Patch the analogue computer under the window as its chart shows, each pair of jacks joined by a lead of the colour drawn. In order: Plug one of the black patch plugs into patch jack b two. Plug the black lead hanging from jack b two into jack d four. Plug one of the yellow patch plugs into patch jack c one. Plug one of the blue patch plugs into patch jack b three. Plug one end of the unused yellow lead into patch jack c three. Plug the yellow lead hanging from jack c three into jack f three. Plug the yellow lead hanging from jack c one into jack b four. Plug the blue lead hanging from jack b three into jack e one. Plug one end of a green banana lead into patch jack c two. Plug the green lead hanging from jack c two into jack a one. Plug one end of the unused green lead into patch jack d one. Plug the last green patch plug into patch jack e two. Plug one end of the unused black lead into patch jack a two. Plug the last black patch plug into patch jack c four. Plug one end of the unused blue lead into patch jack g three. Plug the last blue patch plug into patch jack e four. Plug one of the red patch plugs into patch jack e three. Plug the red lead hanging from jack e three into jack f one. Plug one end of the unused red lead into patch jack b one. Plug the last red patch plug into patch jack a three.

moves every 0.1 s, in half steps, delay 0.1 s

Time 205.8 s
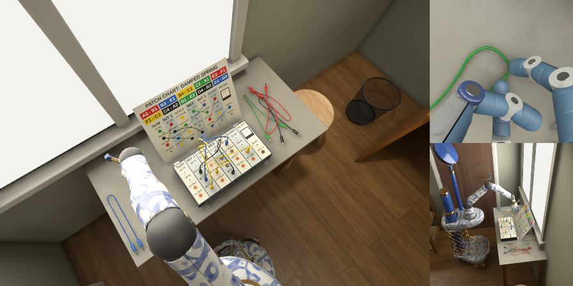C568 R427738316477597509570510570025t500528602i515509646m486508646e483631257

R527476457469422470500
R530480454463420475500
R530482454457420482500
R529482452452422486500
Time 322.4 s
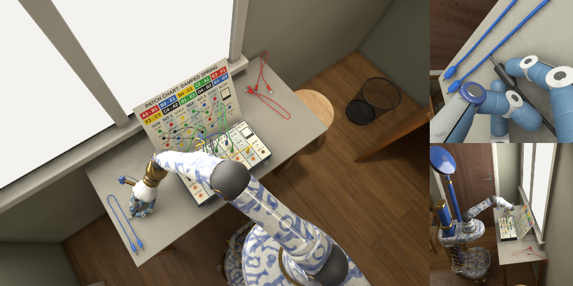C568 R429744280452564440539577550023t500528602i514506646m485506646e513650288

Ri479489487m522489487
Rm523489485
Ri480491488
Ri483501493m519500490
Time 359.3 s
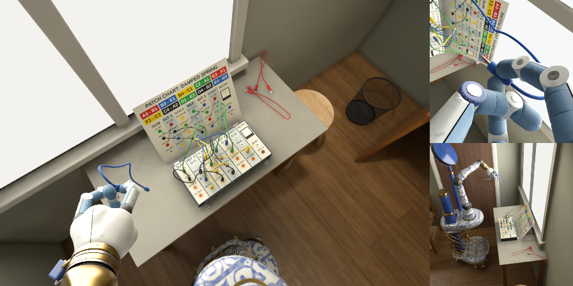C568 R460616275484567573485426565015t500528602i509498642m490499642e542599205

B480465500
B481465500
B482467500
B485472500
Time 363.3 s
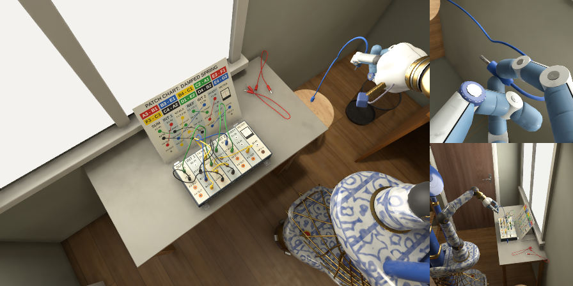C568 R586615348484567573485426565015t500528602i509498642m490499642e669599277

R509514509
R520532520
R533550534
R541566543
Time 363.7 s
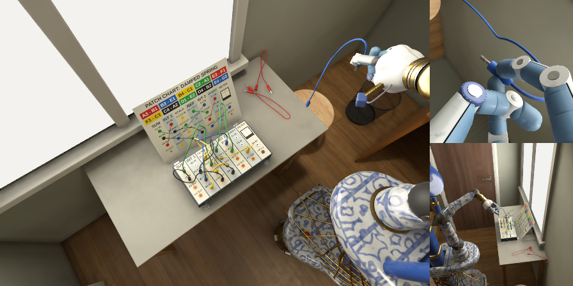C568 R590622352484567573486426565015t500528602i509498642m490499642e673600276

R543582542
R539592537
R527598530
R516604521
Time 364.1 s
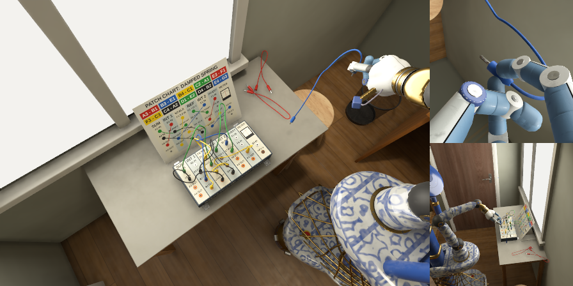C568 R597639360484567573486425565015t500528602i509498642m490499642e677601274

R505608511
R493608503e480494509
R473602494500498500500
R457596487
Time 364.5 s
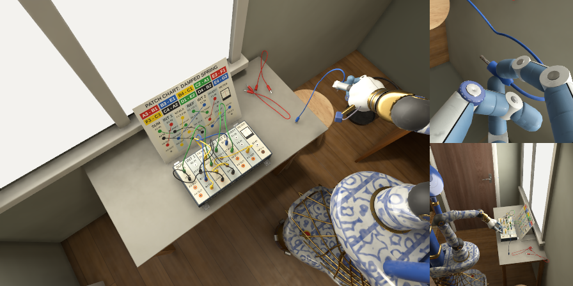C568 R597663362484567573486425565015t500528602i509498642m490499642e675600274

R437582478
R420568474
R410558470
R406550468
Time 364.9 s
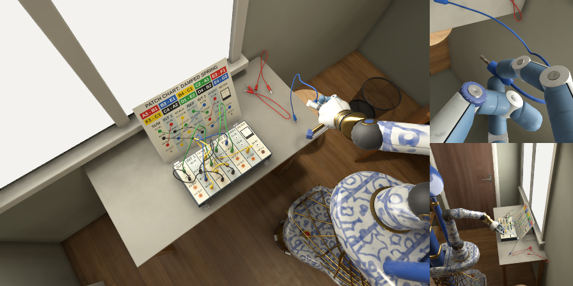C568 R582681357485567573485426565015t500528602i509498642m490499642e659599281

R406546468
R406546468
R406550468
R412556470
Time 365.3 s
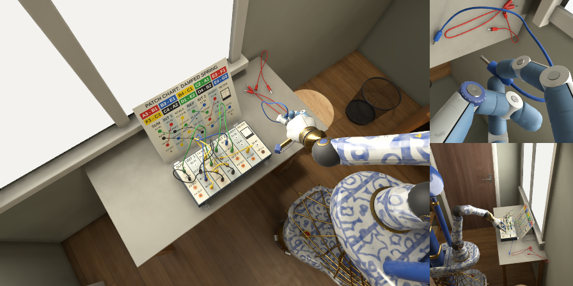C568 R559693349485567573485426565015t500528602i509498642m490499642e633603289

R422570474
R438582480
R464588488
R487588495
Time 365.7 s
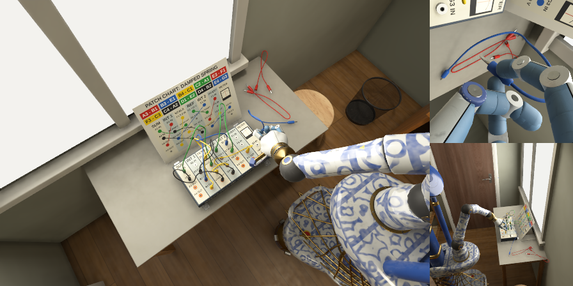C568 R545711344485567573485426565015t500528602i509498642m490499642e613613292

R498570501499498503500
R503546501
R502522499
R500506500
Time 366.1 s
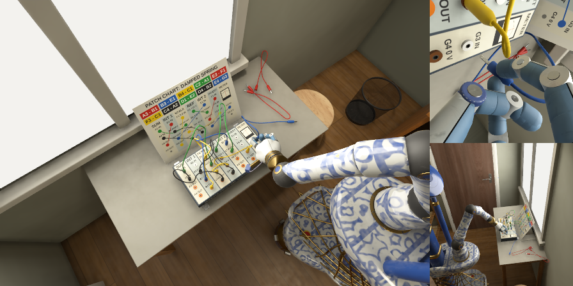C568 R545722344484567572485426565015t500528602i509498642m490499642e607617293

hold
hold
hold
hold
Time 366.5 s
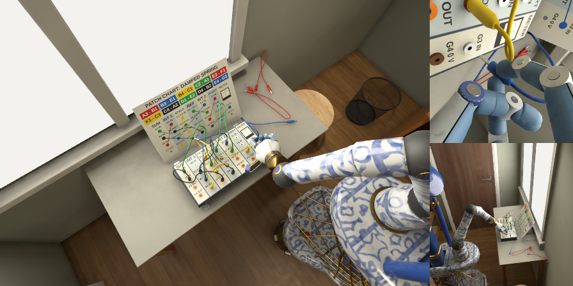C568 R545722344484567572485426565015t500528602i509498642m490499642e607617293

hold
hold
hold
hold
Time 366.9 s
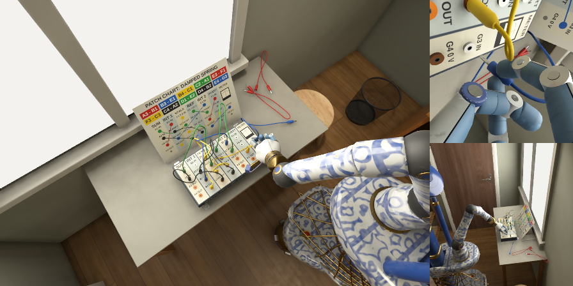C568 R545722344484567572485426565015t500528602i509498642m490499642e607617293

hold
R502500499
R501506493
R501512487
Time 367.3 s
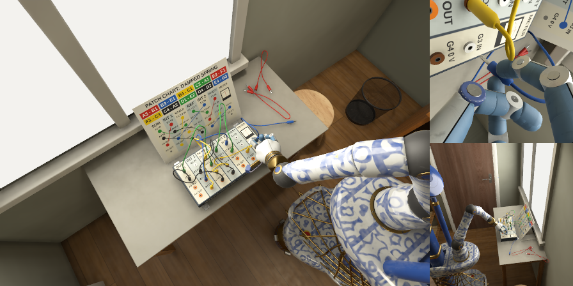C568 R545723343484567572485426565015t500528602i509498642m490499642e607618293

R500510489
hold
hold
hold
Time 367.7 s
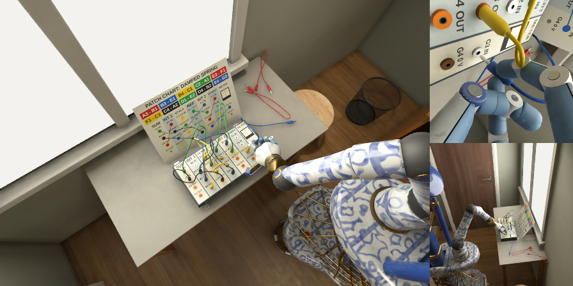C568 R545724342484567572485426565015t500528602i509498642m490499642e606618292

hold
R500500500
R498502501
R498504501
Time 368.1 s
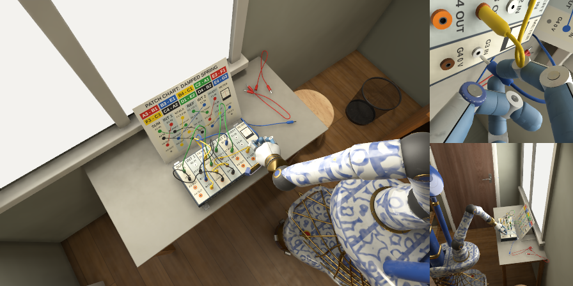C568 R545724342484567572485426565015t500528602i509498642m490499642e606618292

R500506500
R500506500
R500506500
R504506500
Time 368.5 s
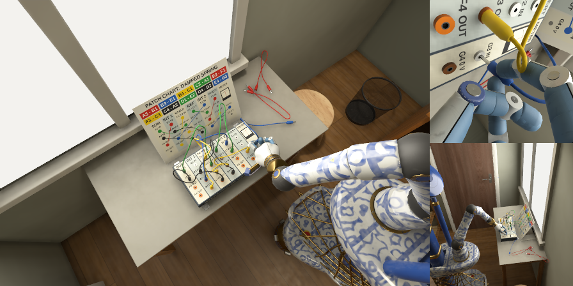C568 R545726342484567572485426565015t500528602i509498642m490499642e605619292

R506506499
R504508498
R502510499
R502512499
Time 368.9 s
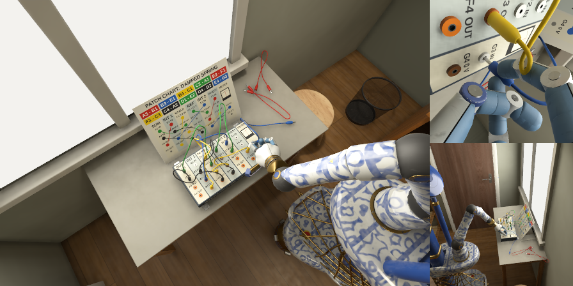C568 R545727342484567572485426565015t500528602i509499642m490500642e604619292

R503512501
R501512502
R500510500
R500500500
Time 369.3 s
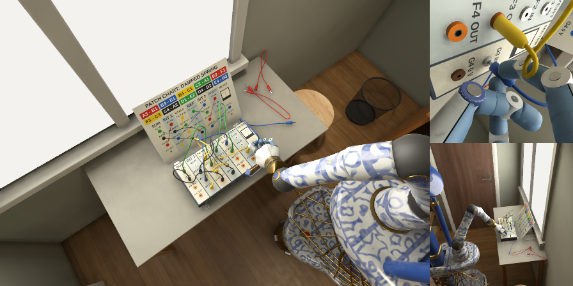C568 R546729341483567572486426565015t500528602i509501642m490501643e603620292

hold
hold
hold
hold
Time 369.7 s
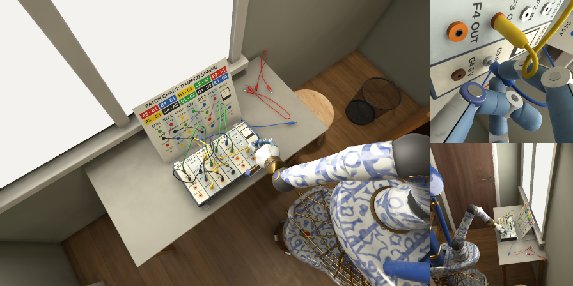C568 R546728341484567572485426566015t500528602i509501642m490501643e603620292

hold
hold
hold
hold
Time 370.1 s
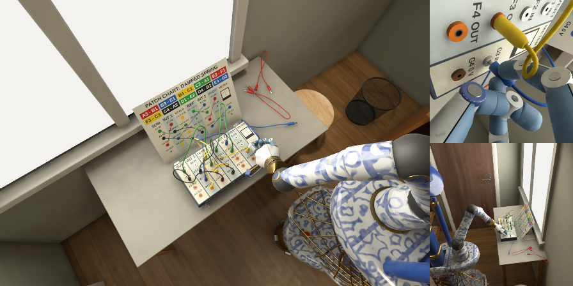C568 R546728341484567572485426566015t500528602i509500642m490501643e603620292

hold
hold
hold
hold
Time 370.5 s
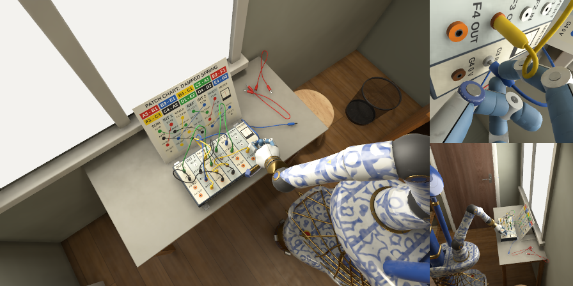C568 R546728341484567572485426566015t500528602i509500642m490501643e603620292

hold
hold
hold
hold
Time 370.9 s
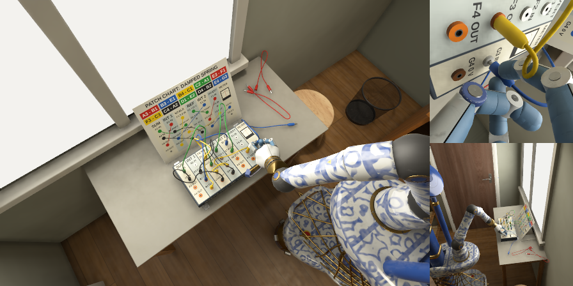C568 R546728341484567572485426566015t500528602i509500642m490501643e603620292

hold
hold
hold
hold
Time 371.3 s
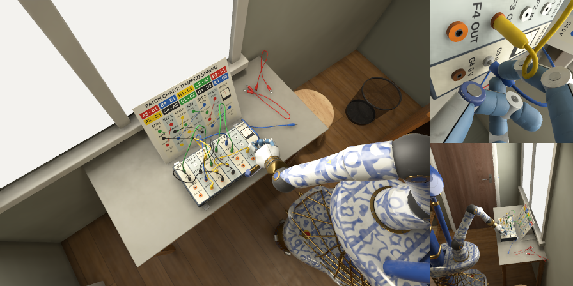C568 R546728341484567572485426566015t500528602i509500642m490501643e603620292

hold
hold
hold
hold
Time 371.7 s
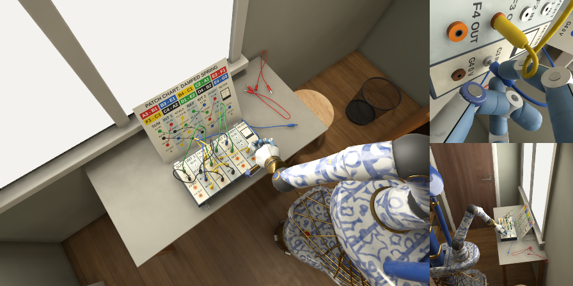C568 R546728341484567572485426566015t500528602i509500642m490501643e603620292

R501500502i497502498m505501496
Ri512507499m489507498
hold
Ri511507498m489507498
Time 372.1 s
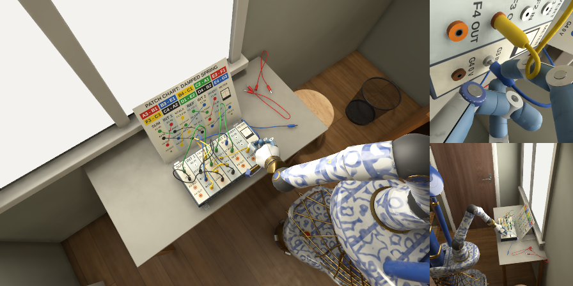C568 R546728342484567572485426565025t500528602i516505641m484505640e603620293

Ri505504502m496504502
Ri498502504m502501505
Ri494500504m507499504
Ri495499503m505500503
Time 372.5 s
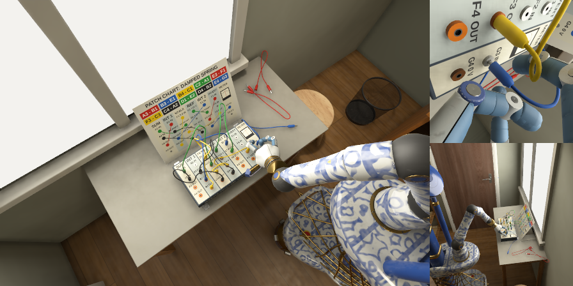C568 R546729342484567572485426565032t500528602i520509644m480509644e603620293

Ri497499502m504500502
hold
Rm501500501
Ri499500500
R500498500
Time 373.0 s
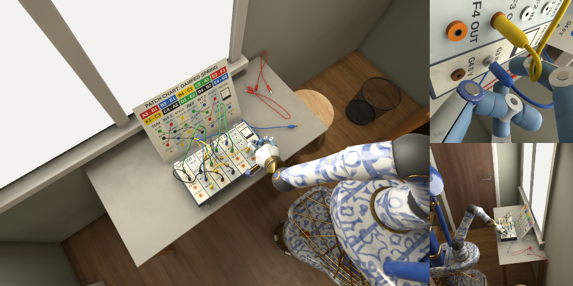C568 R546729342484567572485426565026t500528602i516508647m485508646e603620292

R501492497
R501486497
R501484497
R499484498
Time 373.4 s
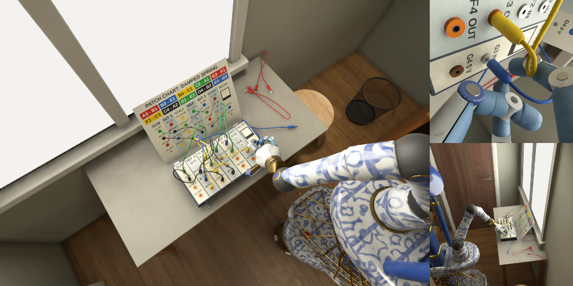C568 R546727341484567572485426565026t500528602i515508646m485509647e604619292

R499490498
hold
hold
Ri490495499m508495500
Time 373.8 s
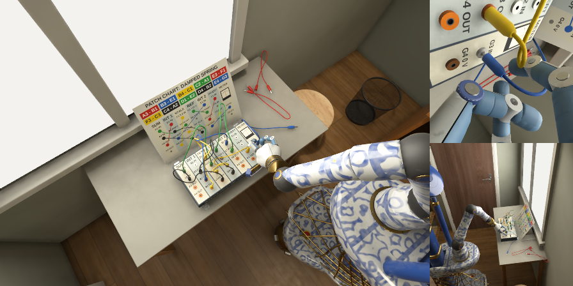C568 R546725341484567572485426565026t500528602i515508646m485509647e606618292

Ri481490490m519490490
R500498500
Ri485491488m517491486
Ri478490482m523490482
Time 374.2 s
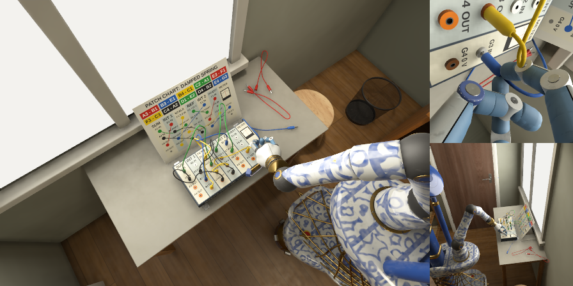C568 R546725341484567572485426565014t500528602i507502644m491502644e606618292

Rm523492483
R500502496i478493484
Ri480493485m522494485
hold
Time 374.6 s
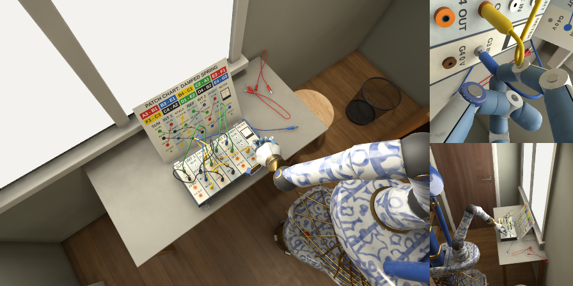C568 R546724342484567573486426565011t500528602i506501642m492500643e606618292

hold
R500510496
R500516496
R500522496
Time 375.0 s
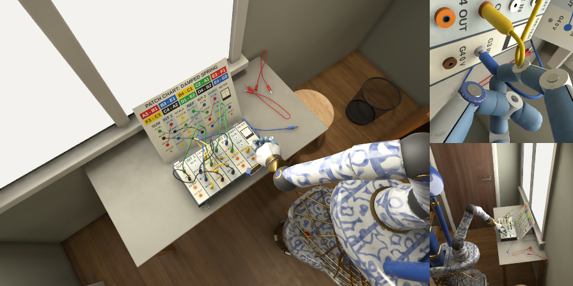C568 R546725341484567573486425565012t500528602i506501642m492501643e606618292

R498528496
R499532498
R499530498
hold
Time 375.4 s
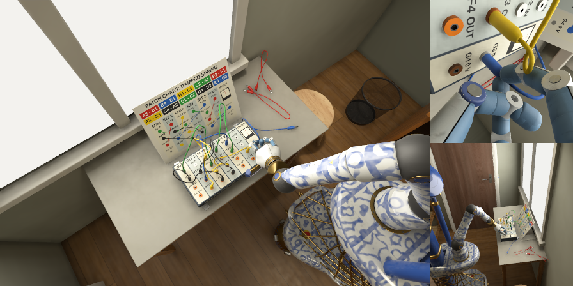C568 R546727341484566573486425565014t500528602i506505642m492504643e604620292

R499524498
hold
hold
hold
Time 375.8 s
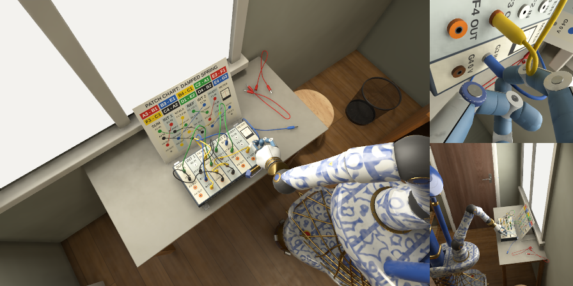C568 R546727341483566573486425564016t500528602i506507643m492507644e603620292

Ri510506500m492504498
Ri511506498m489506498
Ri512505498m488505498
Ri514505499m487506498
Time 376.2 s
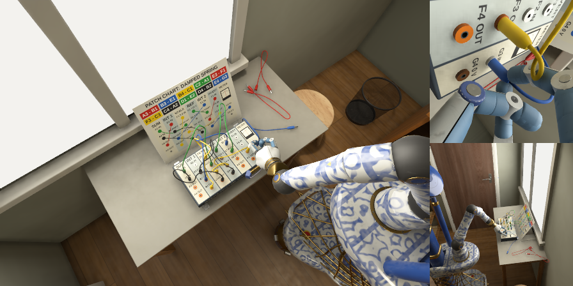C568 R546730341484567573485426565027t500528602i513512641m485511642e602621292

Ri504500503m497500502
Ri497496504m504497504
Ri492494503m509494503
Ri495496503m506496503
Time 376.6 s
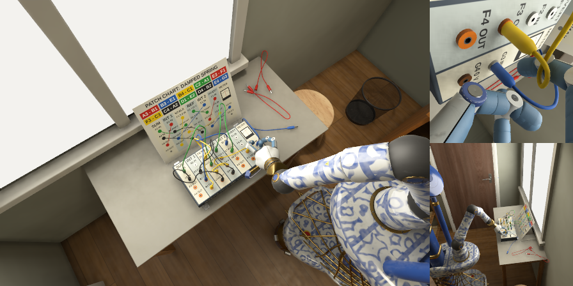C568 R546730341484567572485426565033t500528602i519512644m480512644e602621292

Ri498497502
hold
hold
hold
R504486485m500499500
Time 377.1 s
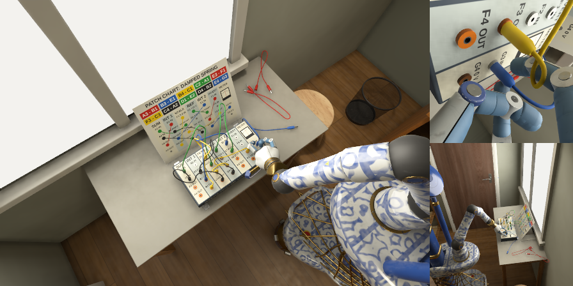C568 R546730341484567572485426565027t500528602i516510646m485509646e602621292

R507468471
R508440459
R511418460499500498500i499499500
R516406486493496485500
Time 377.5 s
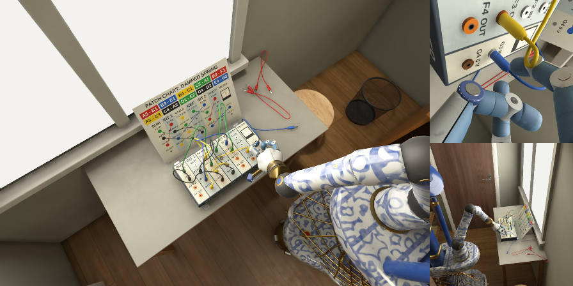C568 R547720334483567572485426566026t500528602i516509646m485509646e611614288

R520406520486490469500
R525414541474482452500
R528424549464476439500e537488547
R532426556454468433500e514504560
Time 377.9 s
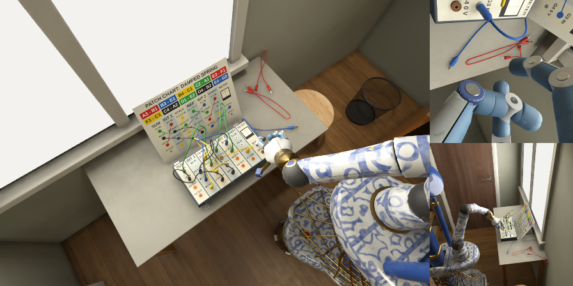C568 R551703337493577564465438570026t500528602i515509647m485508646e622608291

R535428563446462430500
R537456567439458433500
R536502565434456436500
R526550552429456440500
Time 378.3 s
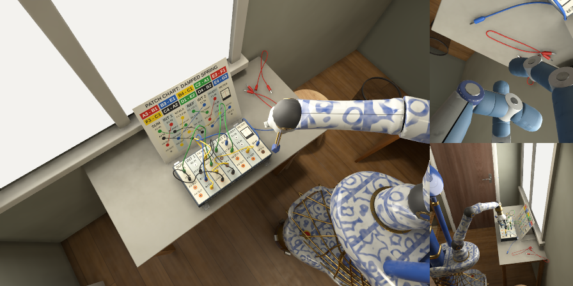C568 R559690348523591534426494567026t500528602i515509647m485508646e621612306

R510586528424458444500
R501604513431464454500
R501608506446474467500
R502590504465484481500
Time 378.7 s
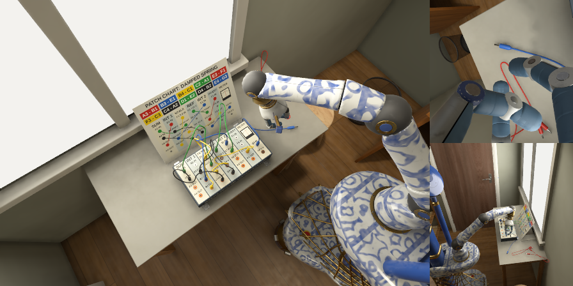C568 R563708355557582495421556524026t500528602i515509647m485508646e600644327

R501564502
R502536499
R502514499500500500500
hold
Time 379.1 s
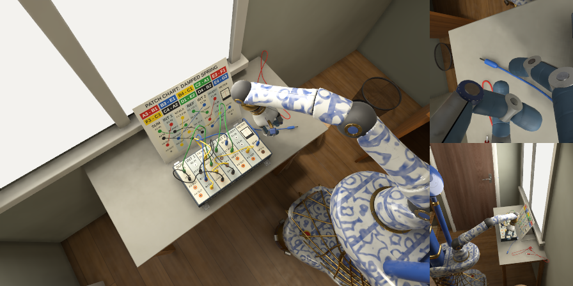C568 R564719355562578489423563514026t500528602i515509647m485508646e597651329

hold
R501498502502498499500
R504490505502488499500
R514488511501478497500
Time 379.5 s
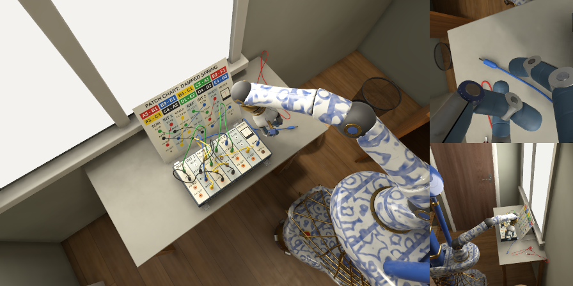C568 R564720355562578490424563513026t500528602i515509647m485508646e597651329

R532514527500470496500
R546550543499466494500e519492518
R546572543500466491500
R539578533501470493500
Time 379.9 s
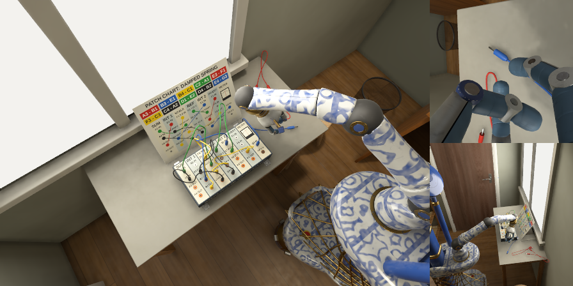C568 R570724361566575503425566497026t500528602i515509647m485508646e600648330

R530562517500482496500
R523540507
R512518503
R504504500
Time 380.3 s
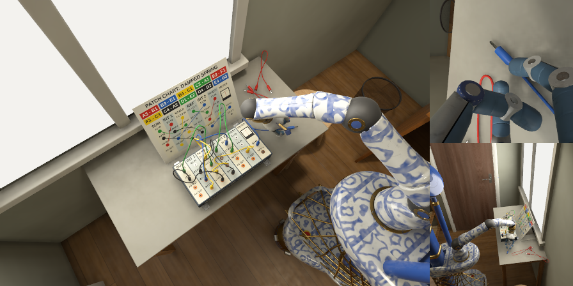C568 R577737366568573513429569487026t500528602i515509647m485508646e600650333

R500500500
hold
R502500499
R516502502
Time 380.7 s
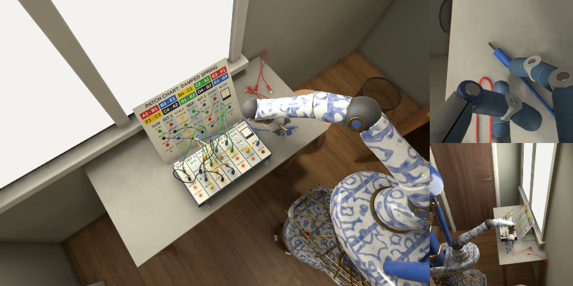C568 R578738366567573513429569487026t500528602i515509647m485508646e601650333

R528508503500502500500
R528518503500504500500
R519528503500504500500
R509534500
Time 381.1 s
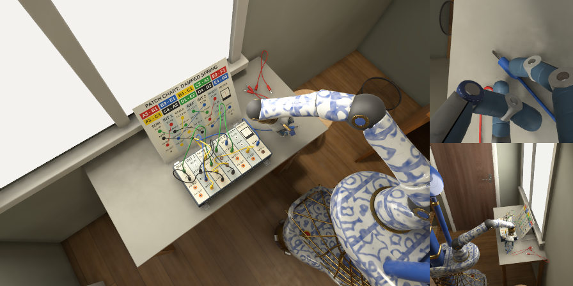C568 R582740367568573512428569488026t500528602i515509647m485508646e603649334

R504532500
R502522499m500502501
Ri501509503m500509503
Ri503517505m499517505
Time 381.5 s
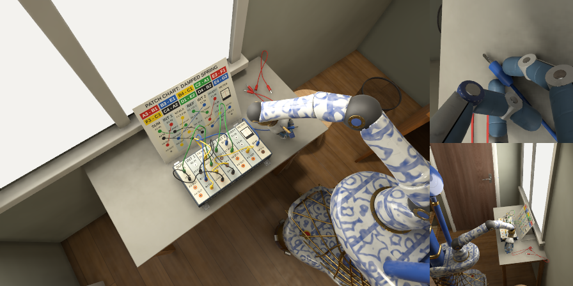C568 R583745367568573512428569489021t500528602i514502644m486502644e602651335

Ri504524506m498525506
Ri505528506m497527506
R504516500498500501500i507529505m494529505
hold
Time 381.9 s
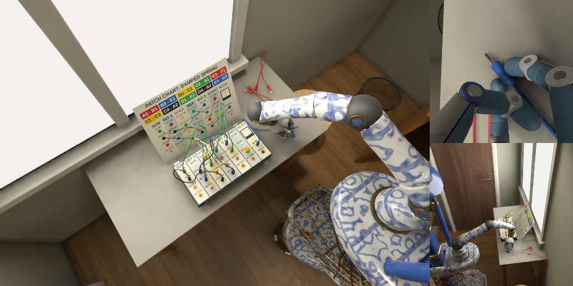C568 R583744367568573512428569489022t500528602i514505646m487505646e602651335

Ri499502501m501502501
Ri478489487m521489487
Ri479490487
Ri483496490m517496490
